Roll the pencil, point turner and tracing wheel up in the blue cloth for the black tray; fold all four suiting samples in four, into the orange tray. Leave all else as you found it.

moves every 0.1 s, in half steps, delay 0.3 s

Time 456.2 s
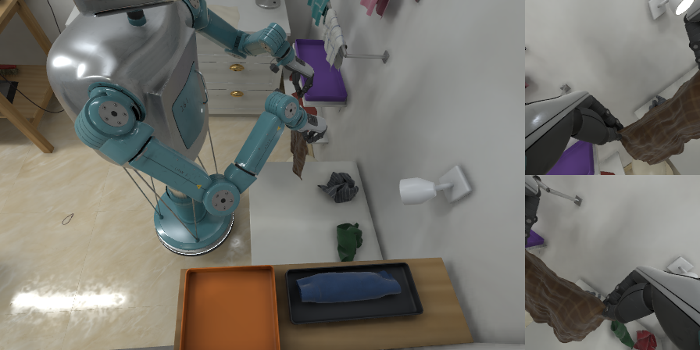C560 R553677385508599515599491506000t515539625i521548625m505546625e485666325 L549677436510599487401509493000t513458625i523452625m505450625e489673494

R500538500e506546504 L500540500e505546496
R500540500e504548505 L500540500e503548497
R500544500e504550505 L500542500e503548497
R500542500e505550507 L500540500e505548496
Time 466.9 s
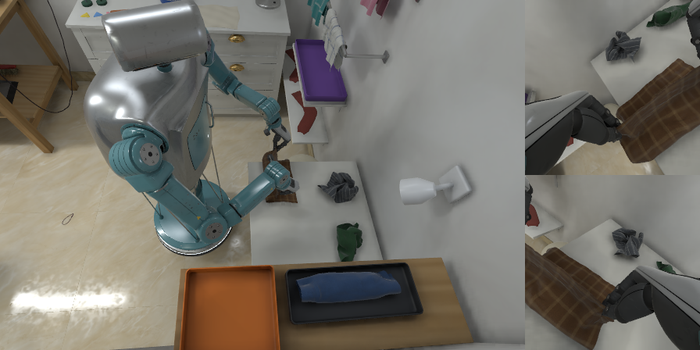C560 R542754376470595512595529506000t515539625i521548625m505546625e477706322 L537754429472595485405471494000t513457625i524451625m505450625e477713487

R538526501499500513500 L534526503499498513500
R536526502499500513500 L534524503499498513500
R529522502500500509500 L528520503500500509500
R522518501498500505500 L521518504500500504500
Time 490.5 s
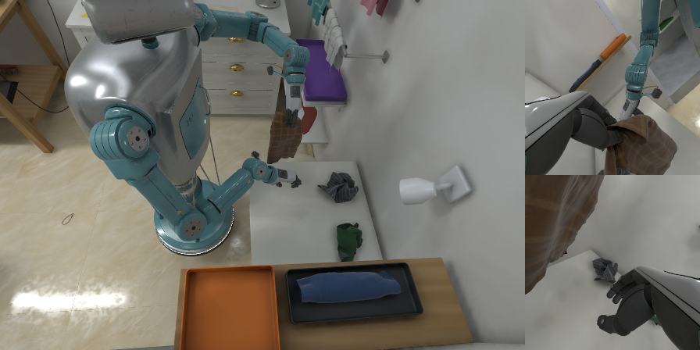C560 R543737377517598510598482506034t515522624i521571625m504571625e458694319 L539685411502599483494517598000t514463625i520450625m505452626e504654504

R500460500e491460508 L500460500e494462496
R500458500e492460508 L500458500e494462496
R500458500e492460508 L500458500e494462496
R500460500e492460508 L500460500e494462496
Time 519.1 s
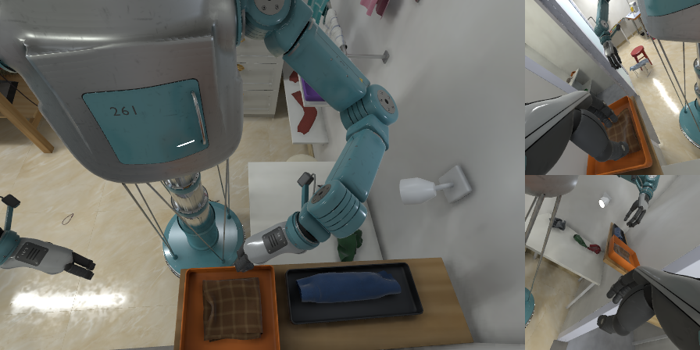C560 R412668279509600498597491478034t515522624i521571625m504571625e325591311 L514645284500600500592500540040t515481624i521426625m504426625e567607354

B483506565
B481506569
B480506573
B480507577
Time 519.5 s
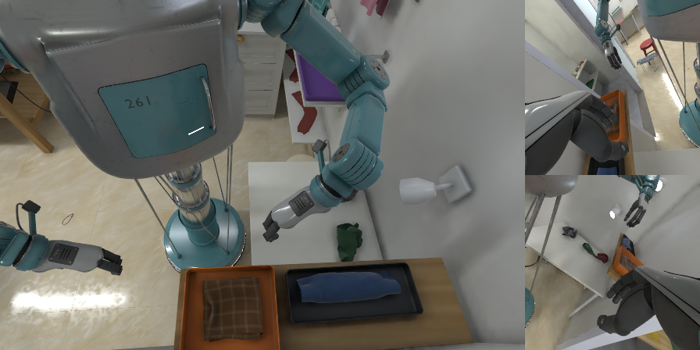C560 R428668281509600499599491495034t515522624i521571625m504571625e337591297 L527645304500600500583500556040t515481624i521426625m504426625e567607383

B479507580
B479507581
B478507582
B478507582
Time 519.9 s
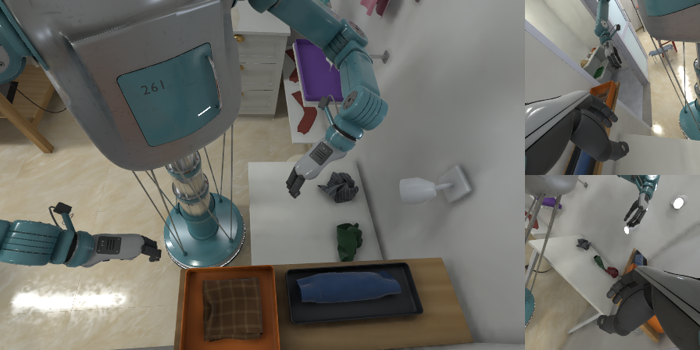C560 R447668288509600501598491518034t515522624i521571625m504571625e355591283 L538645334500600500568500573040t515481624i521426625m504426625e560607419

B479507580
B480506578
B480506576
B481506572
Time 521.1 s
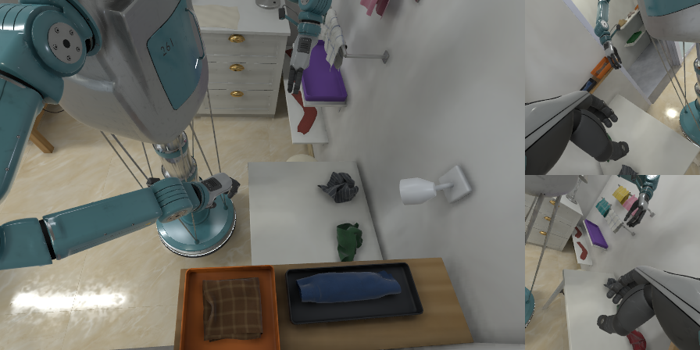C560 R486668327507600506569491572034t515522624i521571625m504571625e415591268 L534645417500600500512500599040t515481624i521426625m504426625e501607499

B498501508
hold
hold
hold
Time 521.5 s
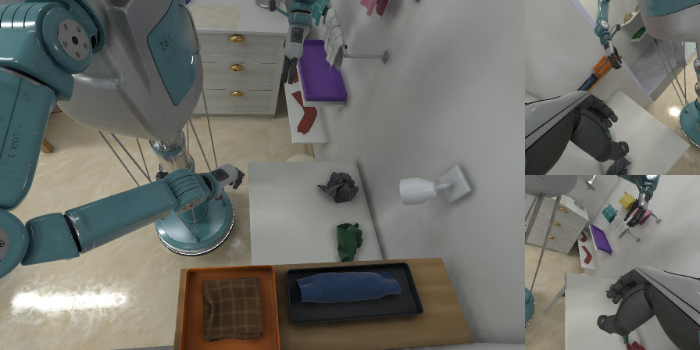C560 R489668331506600507565491576034t515522624i521571625m504571625e421591269 L531645424500600500507500600040t515481624i521426625m504426625e493607504

hold
hold
R509502511500508500500 L508506494500486500500
R520502520499514503500 L519512487500474500500
R526502524499518503500 L522516486500468500500
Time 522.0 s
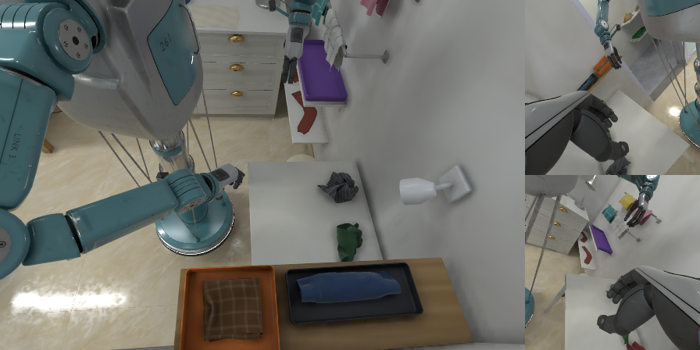C560 R489668331506600507565491576034t515522624i521571625m504571625e420591269 L531645424500600500507500600040t515481624i521426625m504426625e494607504

R528502523499518503500 L524516485500468500500
R526504524498518501500 L522516486500468500500
R525502522498518501500 L522516486499466498500
R525502522501518502500 L522516486499466498500
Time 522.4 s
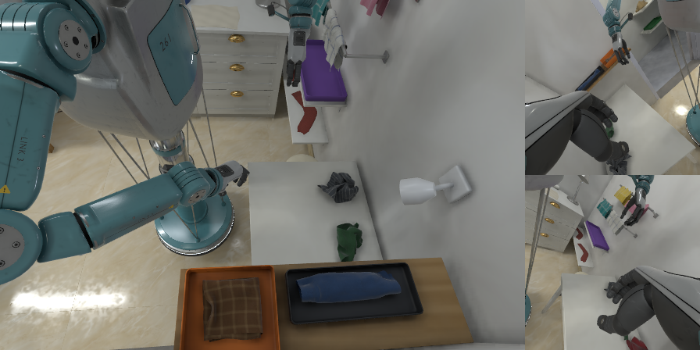C560 R493668335506600506572492569034t515522624i521571625m504571625e422599272 L535647422500600500489500599040t515481624i521426625m504426625e493609502

R525502522501518502500 L522514486500468500500
R526504524498518501500 L524514485500468500500
R526504524498518501500 L524516485500468500500
R526502524498518501500 L522516486499468498500
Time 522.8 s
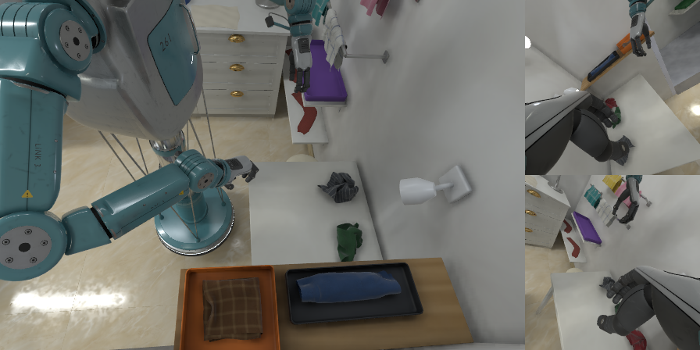C560 R498669340505600505581493559034t515522624i521571625m504571625e424609276 L539650419500600500465500594040t515481624i521426625m504426625e493612500

R525502522499518503500 L522516486499466498500
R525502522499518503500 L521514484500466500500
R526504524498518501500 L524514485502468499500
R526504524498518501500 L524516485502468499500
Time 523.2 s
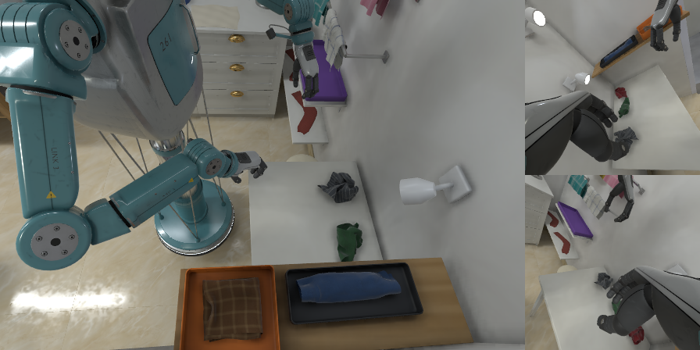C560 R503670345504600503588495547034t515522624i521571625m504571625e428619283 L544654415500600500444500583040t515481624i521426625m504426625e493616495

R524502524499518503500 L522516486500468500500
R524502524499518503500 L522516486500468500500
R526504524498518501500 L522516486499468498500
R525504522500518500500 L522516486499468498500
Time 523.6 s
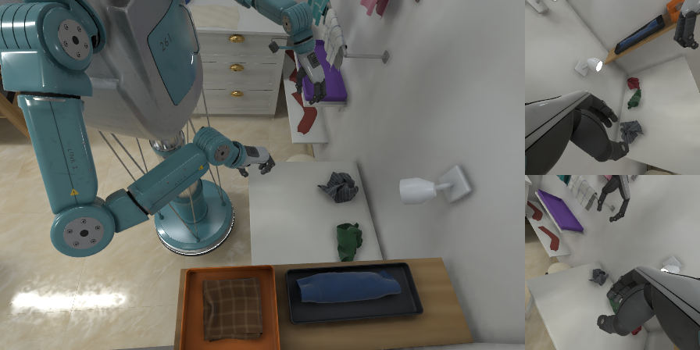C560 R509670349503600502594497535034t515522624i521571625m504571625e432627291 L549657412500600500426499567040t515481624i521426625m504426625e494619489

R525502522500518500500 L522514486500468500500
R524502524499518503500 L522514486502466499500
R526504524499518503500 L522516486502466499500
R526504524498516501500 L522516486500468500500
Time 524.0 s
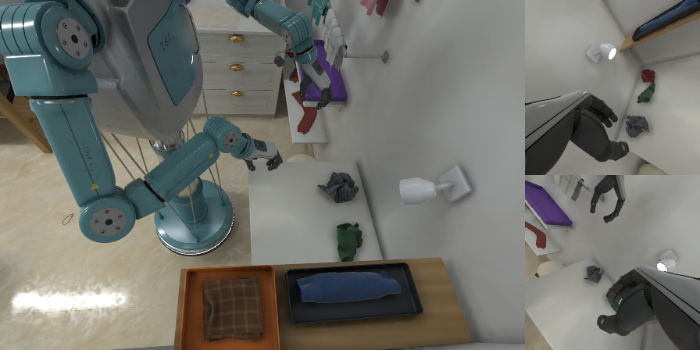C560 R515671355502600501598498521034t515522624i521571625m504571625e437633300 L555661409499600500411500545040t515481624i521426625m504426625e494623481

R522502521498516501500 L522514486499470498500
R515500513 L513508490499482498500
R506500504500504500500
hold
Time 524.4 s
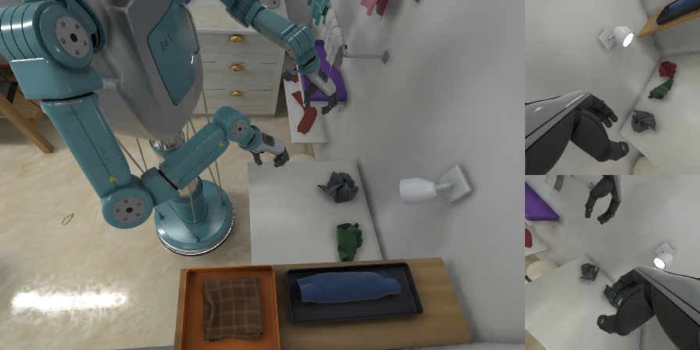C560 R519672359500600500600500510034t515522624i521571625m504571625e442637309 L559664406499600500403499525040t515481624i521426625m504426625e495625472

hold
hold
R500504500 L500504500
R500512500e498514505 L500512500e498514495
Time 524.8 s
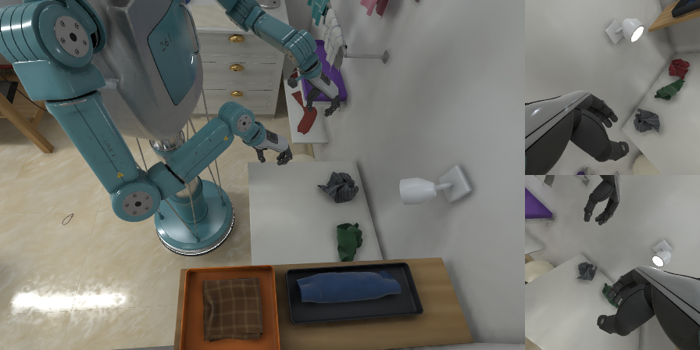C560 R520672360500600500600500506034t515522624i521571625m504571625e443637310 L560664406500600500402500520040t515481624i521426625m504426625e495625471

R500522500e495528509 L500522500e496530491
R500528500e495538509 L500530500e494540492
R500534500e497542508 L500536500500498500500e494544492
R500544500e495546509 L500544500e494550492
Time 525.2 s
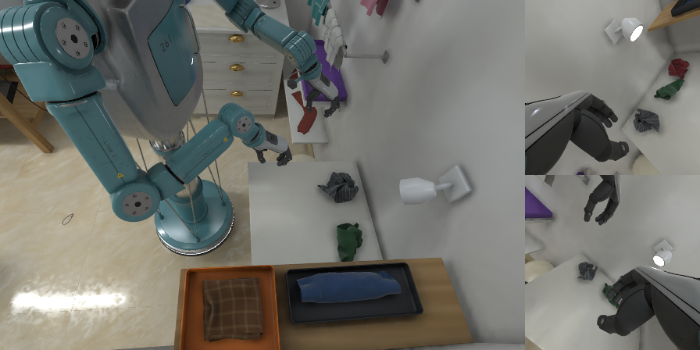C560 R520675360500600500600500507034t515522624i521571625m504571625e442640311 L560667406500600500402500520040t515481624i521426625m504426625e494628470

R500550500e493550510 L500550500e492552492
R500550500e495548509 L500550500e492552492
R500548500e496546506 L500548500e495550493
R500544500e498546505 L500544500e498548495
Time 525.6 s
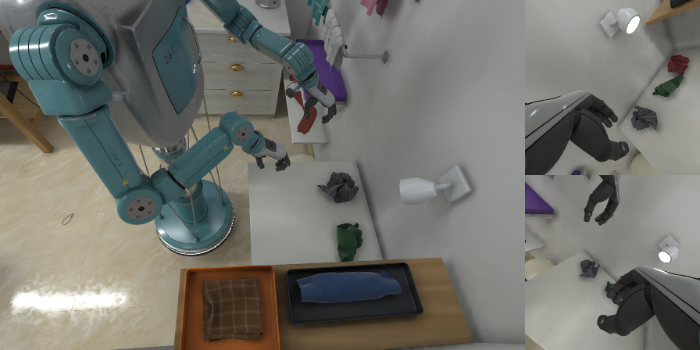C560 R520683360500600500600500507034t515522624i521571625m504571625e441649313 L560676406500600500402500519040t515481624i521426625m504426625e492638469

R500542500e498546505 L500542500e498548496
R500542500e498546505 L500542500e498548496
R500544500e498546505 L500544500e498548496
R500542500e500546504 L500542500e498548496
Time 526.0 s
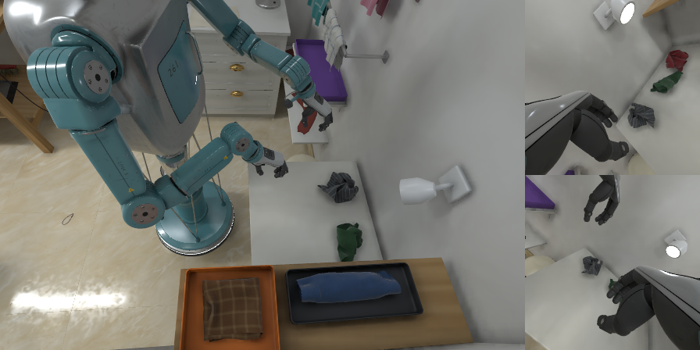C560 R520694360500600500600500507034t515522624i521571625m504571625e440659314 L560687406500600500402500519040t515481624i521426625m504426625e491649468

R500542500e499546503 L500542500e498548496
R500542500e499546503 L500542500e498548496
R500544500e500546504 L500544500e498548496
R500542500e500546504 L500542500e500548496
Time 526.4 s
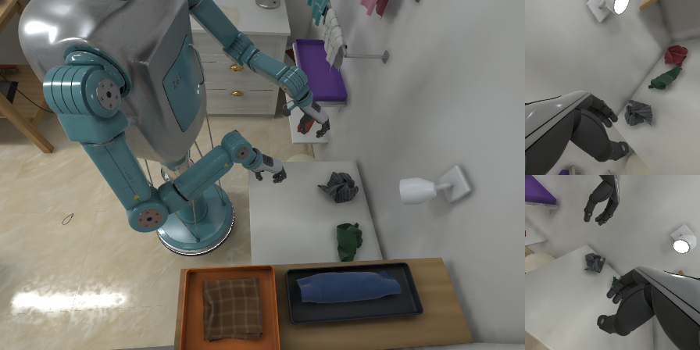C560 R521702360500600500600500507034t515522624i521571625m504571625e439669315 L560695406500600500402500519040t515481624i521426625m504426625e491659467

R498544501e499546503 L500544500e498548496
R498544501e499546503 L500542500e500548496
R500544500e500546504 L500544500e500548496
R502542499e500546504 L500544500e500548496
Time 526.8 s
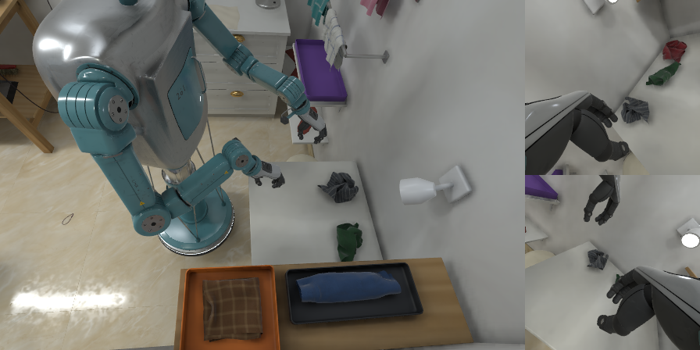C560 R520712360500600500600500507034t515522624i521571625m504571625e439679315 L560704405500600500402500519040t515481624i521426625m504426625e491669466

R500540500e502546504 L500542500501500502500e500548496
R500540500e502546504 L500540500e500548496
R500542500e500546504 L500542500e499548498
R500544500e500546504 L500544500e499550498
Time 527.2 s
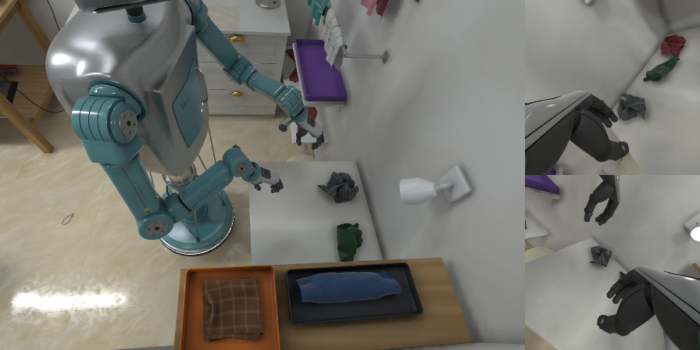C560 R520721360500600500600500507034t515522624i521571625m504571625e439689316 L560713406499600500402499519040t515481624i521426625m504426625e491680466

R500546500e500548504 L500546500e498552496
R500546500501500502500e500548504 L500546500e498552496
R500544500e500546504 L500544500e498550496
R500542500e500546504 L500540500e498550496
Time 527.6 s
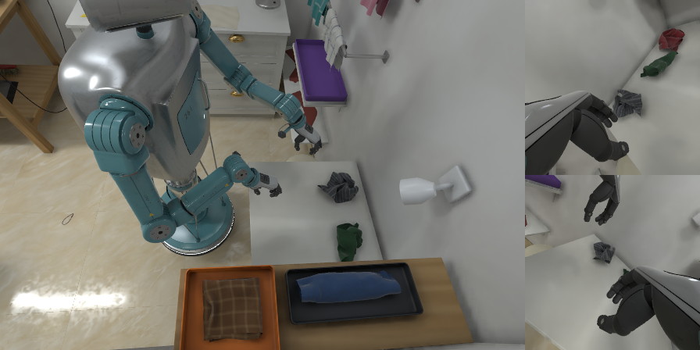C560 R520731360500600500600500507034t515522624i521571625m504571625e438698317 L560724406499600500402499519040t515481624i521426625m504426625e490690465

R500540500e498546505 L500540500e498550496
R500540500e498546505 L500540500e498550496
R500540500e498546505 L500540500e498550496
R500536500e500546504 L500536500e500550496
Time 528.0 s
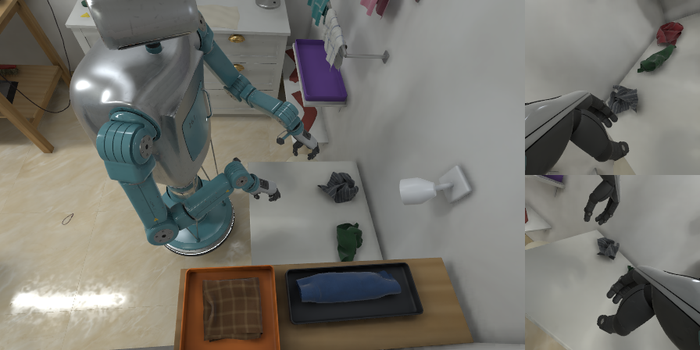C560 R520739360499600500600501507034t515522624i521571625m504571625e438708318 L560732406499600500402499519040t515481624i521426625m504426625e490701464

R500526500499500498500e501544506 L500528500e501548493
R500518500e499532507 L500518500e499534492
R500510500e497516508 Le495518493
Re498504505 L500502500499500498500
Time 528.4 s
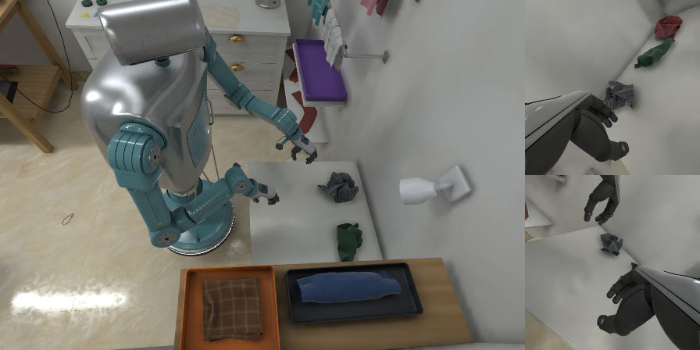C560 R520746360500600500600500507034t515522624i521571625m504571625e438718319 L560739406499600500402499519040t515481624i521426625m504426625e490711463

L500502500
hold
hold
L514510492500502491500t500503500i500497500m500497500e505496507
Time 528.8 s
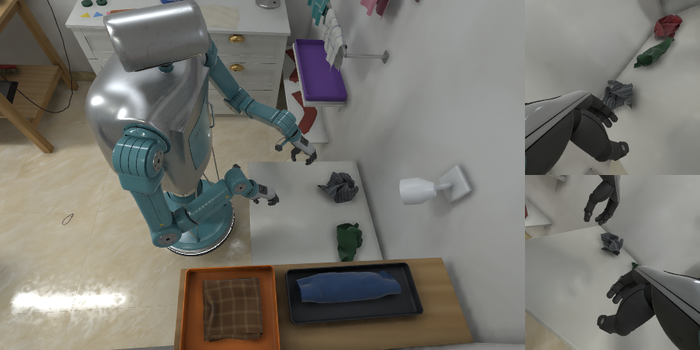C560 R520747360500600500600500507034t515522624i521571625m504571625e438720320 L560740405500600500402500519040t515481624i521426625m504426625e489714462

L527518482498502481500e510494513
L534522478495502478500e513492514
L535524476495502478500e514492511
L536522478494500476500e507496501
L534522478494500476500
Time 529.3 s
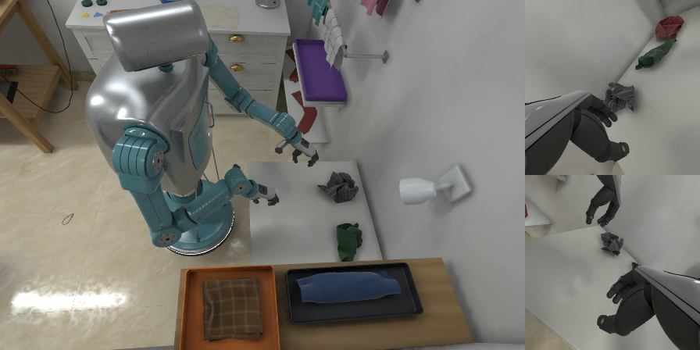C560 R520747360500600500600500507034t515522624i521571625m504571625e438720320 L564742403508600499402508520044t515483624i521423625m504423625e491713464

L533522477495502478500
L533524477495502478500
L534524478494500476500
L532524479495500478500
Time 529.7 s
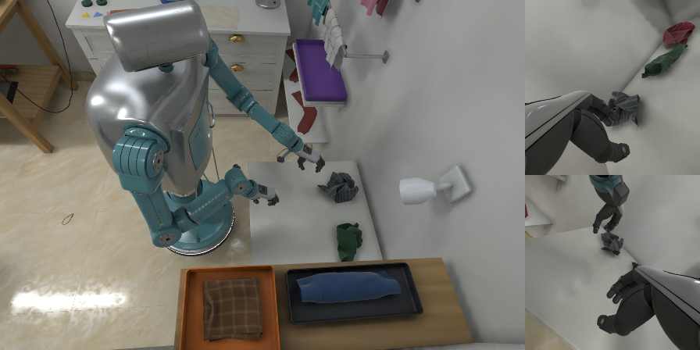C560 R520747360500600500600500507034t515522624i521571625m504571625e438720320 L573747398526596495406527520045t515483624i521423625m504423625e492712463

L526524480496502482500
L521522482499502487500
L517524484498500490500
L516524486498498490500
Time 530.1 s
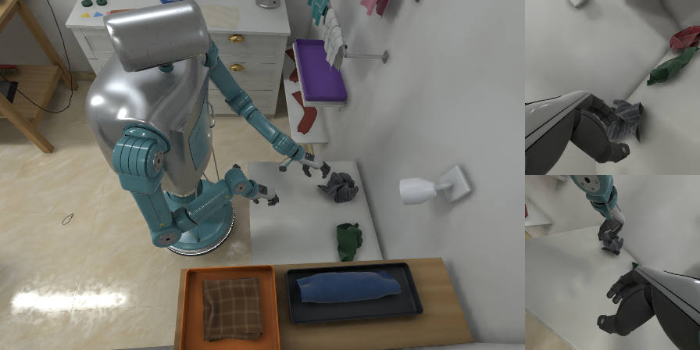C560 R520747360500600500600500507034t515522624i521571625m504571625e438720320 L580751393539592492410540519046t515483624i521423625m504423625e491713457

L515524485498500490500
L518524486498500490500
L518524486498500490500
L515522485499500492500e515486474
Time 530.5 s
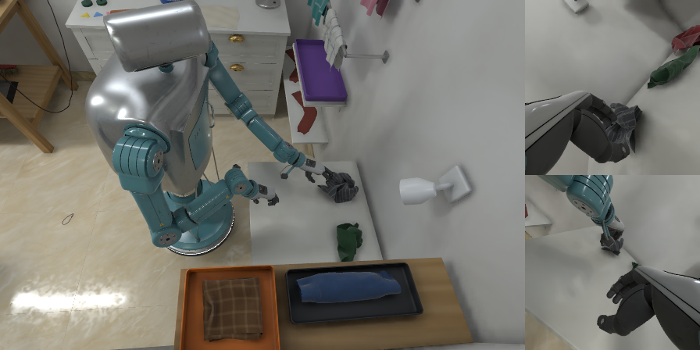C560 R520747360500600500600500507034t515522624i521571625m504571625e438720320 L584756390546588491414547519046t515483624i521423625m504423625e491713451

L509514490
L504506498499500498500
hold
hold
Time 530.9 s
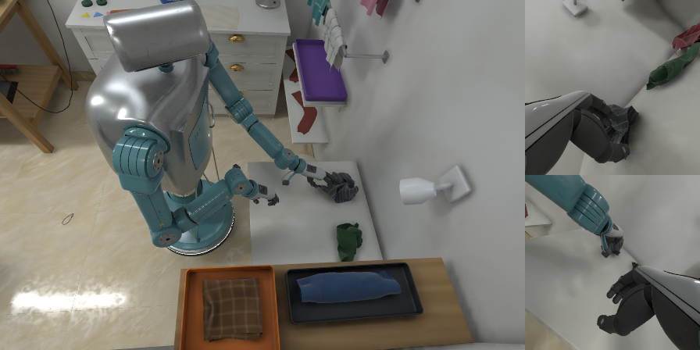C560 R520747360500600500600500507034t515522624i521571625m504571625e438720320 L587761387551585490417552519046t515483624i521423625m504423625e493710446

L505502498t500503500i500498500m500497500
L512504497i500497500e516488493
L515502495m500497500e521484493
L516504497e520484491
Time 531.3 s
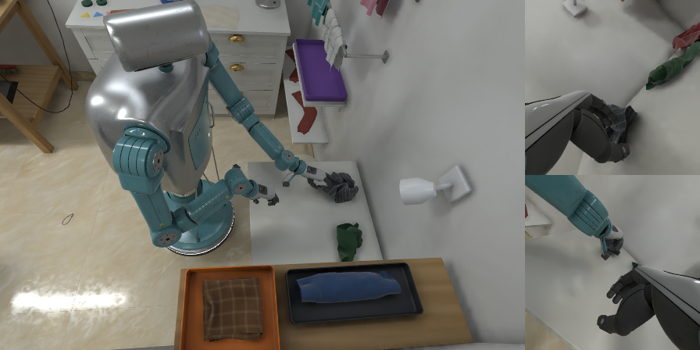C560 R520747360500600500600500507034t515522624i521571625m504571625e438720320 L587761387552585489417553518046t515483624i521423625m504423625e494710445

L514504496e519484487
L514504498e519484487
L516502497e519482487
L514502498e516484486
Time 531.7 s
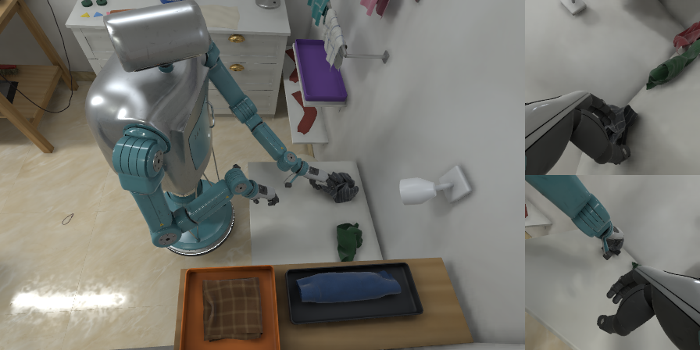C560 R520747360500600500600500507034t515522624i521571625m504571625e438720320 L591762386552585489417553518051t515486624i521420625m504420625e498707443

L514500496e515482485
L514498496e515482485
L514500496e513480481
L514500498e513480479
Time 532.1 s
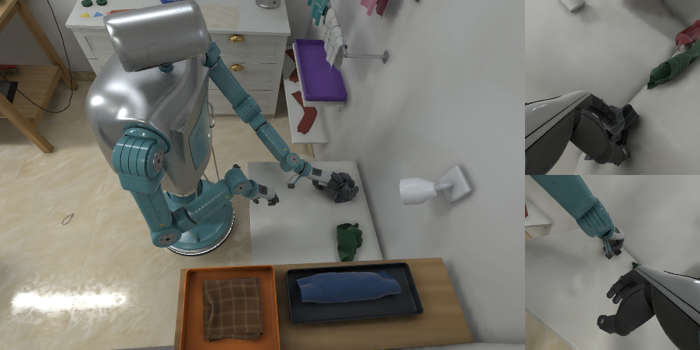C560 R520747360500600500600500507034t515522624i521571625m504571625e438720320 L594763386552585489417553518051t515486624i521420625m504420625e501703440

L510500498e509488485
Le505496496
hold
hold
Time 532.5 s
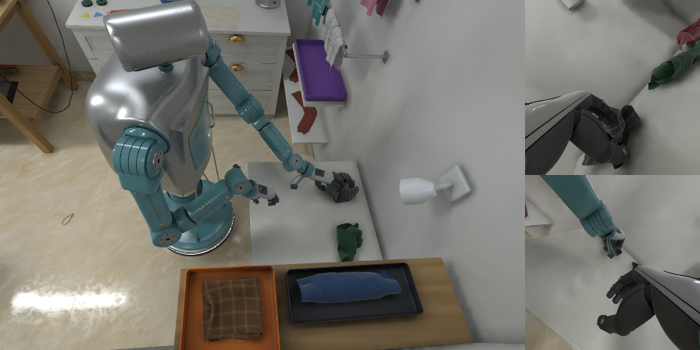C560 R520747360500600500600500507034t515522624i521571625m504571625e438720320 L597762385552585489417553518051t515486624i521420625m504420625e504700437

Lt500498500i500501500m500501500
Lt500494500i500505500m500505500
hold
L498502501i500505500m500505500
Lt500496500i500505500m500505500
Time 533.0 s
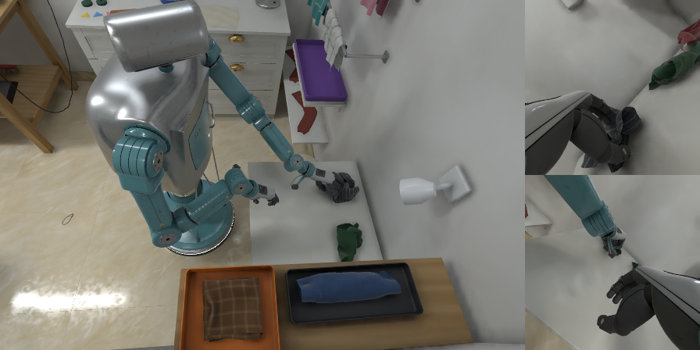C560 R520747360500600500600500507034t515522624i521571625m504571625e438720320 L597762385552585489417553518050t515485624i521420625m504420625e504700437

Li500505500m500505500
Lt500497500i500505500m500505500
Lt500497500i500505500m500505500
Lt500496500i500505500m500505500
